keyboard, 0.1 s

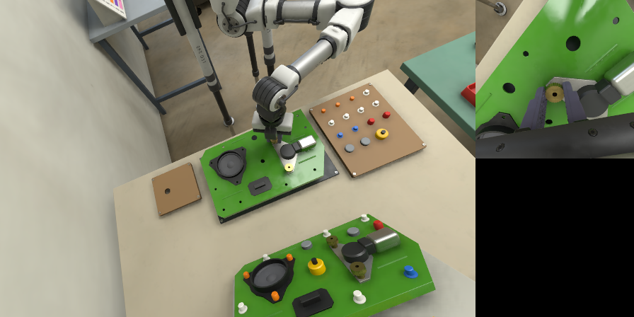R -10 644 347, 0 100 0, 98 0 -22, 25. Base. Camera 705, -18 90 40, 98 20 0

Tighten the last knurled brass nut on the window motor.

> e2 z15
